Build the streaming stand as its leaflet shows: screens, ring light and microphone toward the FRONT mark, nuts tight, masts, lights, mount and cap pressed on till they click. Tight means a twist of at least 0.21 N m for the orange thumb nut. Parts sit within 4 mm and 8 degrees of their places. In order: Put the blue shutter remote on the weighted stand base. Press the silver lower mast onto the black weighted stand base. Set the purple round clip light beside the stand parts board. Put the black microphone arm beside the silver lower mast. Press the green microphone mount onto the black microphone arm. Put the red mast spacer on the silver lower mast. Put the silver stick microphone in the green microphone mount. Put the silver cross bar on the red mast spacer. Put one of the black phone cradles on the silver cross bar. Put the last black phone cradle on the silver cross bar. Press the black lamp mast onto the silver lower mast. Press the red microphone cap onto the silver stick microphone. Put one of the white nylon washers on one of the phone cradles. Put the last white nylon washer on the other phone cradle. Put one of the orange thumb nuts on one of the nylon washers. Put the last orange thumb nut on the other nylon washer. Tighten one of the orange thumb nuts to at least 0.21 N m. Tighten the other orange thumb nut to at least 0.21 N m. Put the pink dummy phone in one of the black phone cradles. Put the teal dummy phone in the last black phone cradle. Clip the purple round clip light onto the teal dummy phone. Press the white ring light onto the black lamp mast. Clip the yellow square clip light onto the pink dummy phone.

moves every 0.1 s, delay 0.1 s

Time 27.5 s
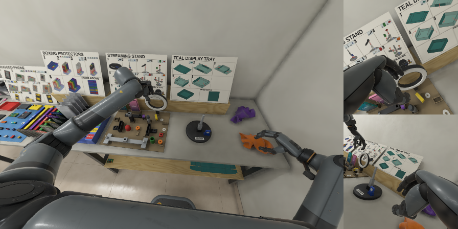C549 R609630315453581536480451585036t517520624i526573625m506573625r485573621e576620218 L465612384519598499493500400047t517485623i526421625m506422624r487460566e401588289 E506550

L458530511499499503500
L472545508
L486553503
L496553500
L500548499
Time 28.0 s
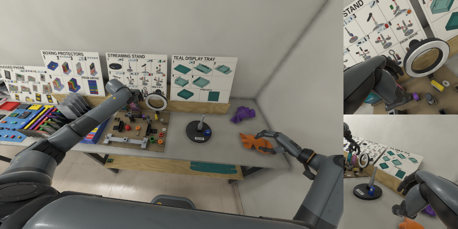C549 R609630315453581536480451585036t517520624i526573625m506573625r485573621e576620218 L448634388516599498494499400047t517485623i526421625m506422624r487460566e398590283 E506550

L501541499
L501533499
L500527499
L500520500
L500513500
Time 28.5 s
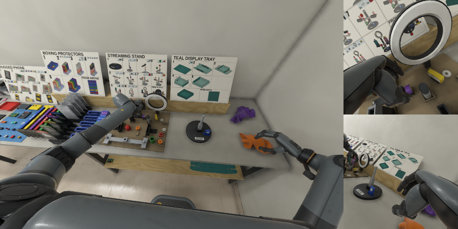C549 R609630315453581536480451585036t517520624i526573625m506573625r485573621e576620218 L448653388516599498494499400047t517485623i526421625m506422624r487460566e403597281 E506550

hold
L500501500
L500500500
Le498498501
hold
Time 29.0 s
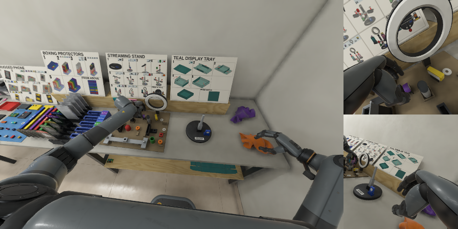C549 R609630315453581536480451585036t517520624i526573625m506573625r485573621e576620218 L448656388516599498494499400047t517485623i526421625m506422624r487460566e404598281 E506550

hold
hold
hold
L501507500501501500500t500494500i499506500m500505500
L502515500t500489501i499511500m500511501
L501519500t500488500i499512499m500511500
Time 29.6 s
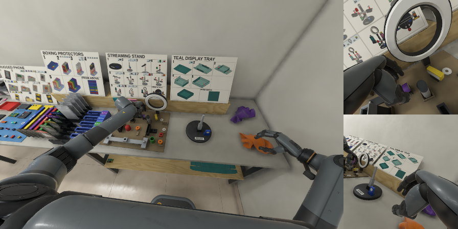C549 R609630315453581536480451585036t517520624i526573625m506573625r485573621e576620218 L448658388515599499494500400042t517482623i526425625m506424624r487460566e403598281 E506550

L500516500t500489500i499512500m500512500
L500511500t500496500i500505500m500506500
L499506500500500501500t499500500i500504500m500505500
L499505499t500497499i500501499m500501499
Lt501491497i500503498m500502498r500500497
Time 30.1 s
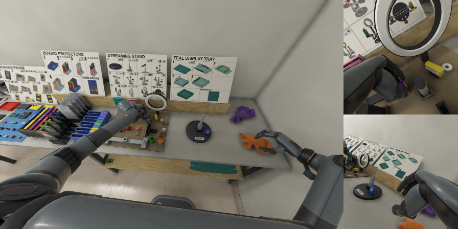C549 R609630315453581536480451585036t517520624i526573625m506573625r485573621e576620219 L448663389515599500493501400022t517474624i525436625m506436625r487460566e406600282 E506550

Lt501486496i500504498m500504498
Lr500500497
Li500505499m500505499r500500497
Lr500500497
Lr500500497
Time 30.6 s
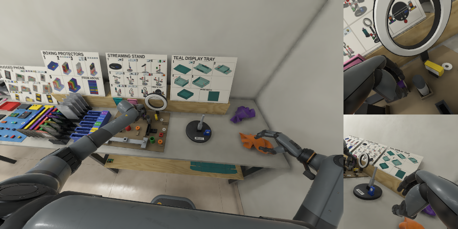C549 R609630315453581536480451585036t517520624i526573625m506573625r485573621e576620219 L448663389515599499493500400020t517472623i525436624m506435624r487459562e406600282 E506550

hold
L499502499r500499497
L499496499
L499488500
L500475501t501489497r500499498
L500464500
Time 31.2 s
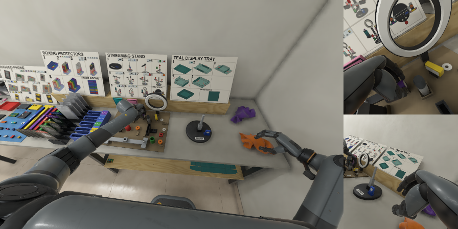C549 R609630315453581536480451585036t517520624i526573625m506573625r485573621e576620218 L448661388515599499493500400020t517472623i525436624m506435624r487459558e405600281 E506550

L501454499500501500500
L504448496500502500500e483481502
L511451484500508500500
L520462470500516500500
L528483459499521500500
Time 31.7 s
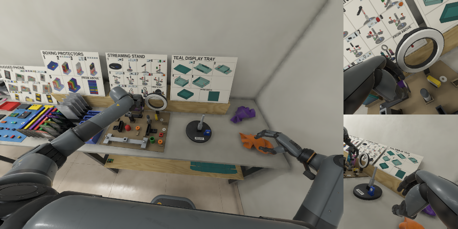C549 R609630315453581536480451585036t517520624i526573625m506573625r485573621e576620218 L451637385515599499488501401020t517472623i525436624m506435624r486458556e397592281 E506550

L532502452499524500500
L533511450499526500500
L534514451499526499500
L535516453499527499500
L537517454500529499500
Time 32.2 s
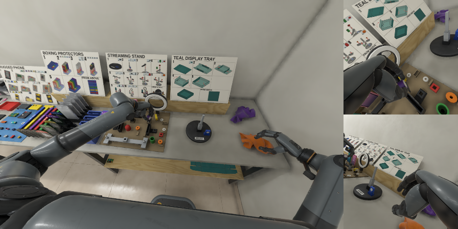C549 R609630315453581536480451585036t517520624i526573625m506573625r485573621e576620218 L467636360512599493446500416020t517472623i525436624m506435624r486458556e390589273 E506550

L540519459500533499500
L542520465499536499500
L540520474499536499500
L537520481499534499500
L533519485500530500500
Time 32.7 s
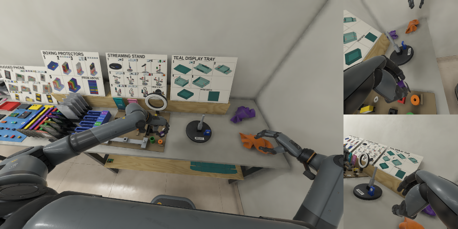C549 R609630315453581536480451585036t517520624i526573625m506573625r485573621e576620218 L488646339506599487407500463020t517472623i525436624m506435624r486458556e395590280 E506550

L528518487500526500500
L521518490500520499500
L515518493500514499500
L508515497500507500500
L502511499500502500500
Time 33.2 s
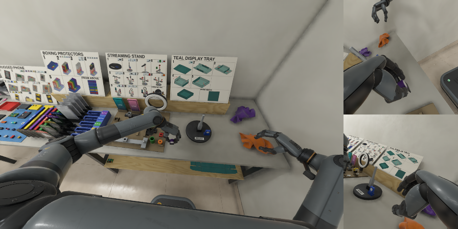C549 R609630315453581536480451585036t517520624i526573625m506573625r485573621e576620218 L502657333499599485400500507020t517472623i525436624m506435625r486458556e408595290 E506550

L500506500
hold
hold
hold
L499501501500501499500
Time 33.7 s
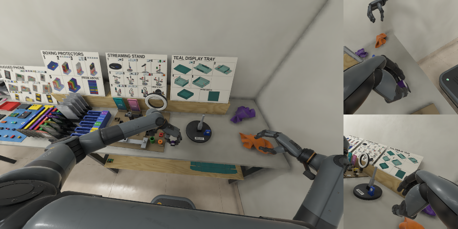C549 R609630315453581536480451585036t517520624i526573625m506573625r485573621e576620218 L502660332499599485400500509020t517472623i525436624m506435625r486458556e410596290 E506550

L499503502501502496500
L499504503502502495500
L499504501501502498500
L500505500
L500505500i500506499m500506498r500499500
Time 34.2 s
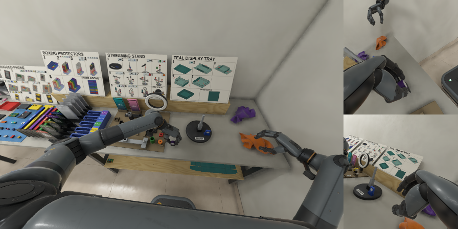C549 R609630315453581536480451585036t517520624i526573625m506573625r485573621e576620218 L502662333503599487401505512020t517472623i525436624m506435624r486458556e410597289 E506550

L500505500
L500505500
L500505500
L500505500
L500505500
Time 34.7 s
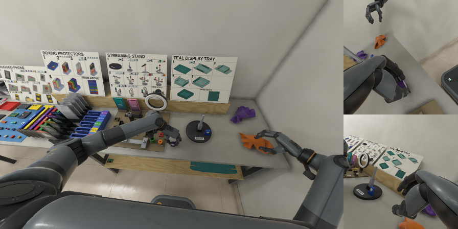C549 R609630315453581536480451585036t517520624i526573625m506573625r485573621e576620218 L502665333503599487401505512020t517472623i525436625m506435624r486457556e411597289 E506550

hold
L500500500
hold
L500500500
hold
hold
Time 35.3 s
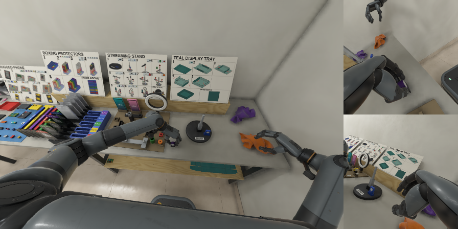C549 R609630315453581536480451585036t517520624i526573625m506573625r485573621e576620218 L502665333503599487401505512020t517472623i525436625m506435624r486457556e412598289 E506550

hold
Lt501493499i500504499m500504499
L499499500t500498500i500501500m500501500
Lt500501500i500499500m500499500
L500499500t500501500i500498500m500498500
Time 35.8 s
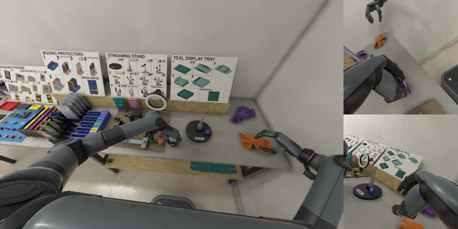C549 R609630315453581536480451585036t517520624i526573625m506573625r485573621e576620218 L502665333503599487401504512021t517473623i525436625m506435625r486457556e411598289 E506550

L500498500t500502500i500498500m500498500
L500497500t500502500i500497500m500497500
L500492500t500507500i501492500m500493500r500501502
L499486500t500510500i501489500m500489500r500501505
L493479503501500500500t500508500r500501505
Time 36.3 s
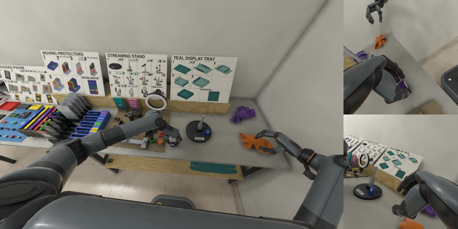C549 R609630315453581536480451585036t517520624i526573625m506573625r485573621e576620218 L502663333503599487401505512029t517476623i526431625m506431625r486457557e411597289 E506550

L485474506503500500500r500501505
L470475511506501501500r500501505
L457480516508501502500r500501504
L450486523509501502500r500501503
L449491528509501502500
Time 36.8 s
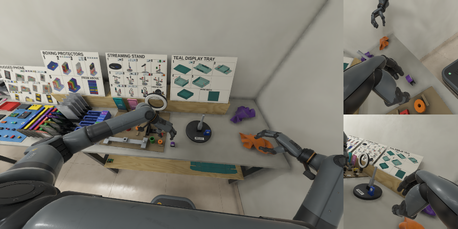C549 R609630315453581536480451585036t517520624i526573625m506573625r485573621e576620218 L489651339502600496401502513046t517484623i526422625m506422625r487459565e400590287 E506550

L452493534508500502500
L456494539507500502500
L460495544506501501500
L462496547506501501500
L463496548506500502500
